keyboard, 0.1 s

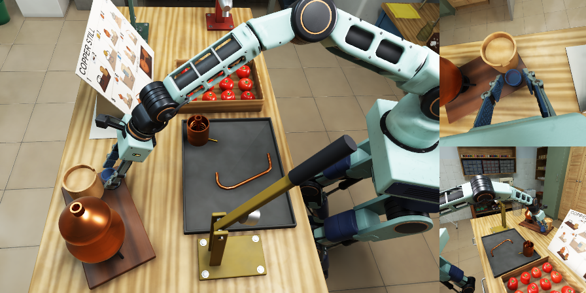R -245 707 409, -52 84 -14, -26 0 97, 53. Base. Camera 1597, 5 81 58, 100 -6 0

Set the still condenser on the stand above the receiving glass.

> d8 r13 w4 e1 z39
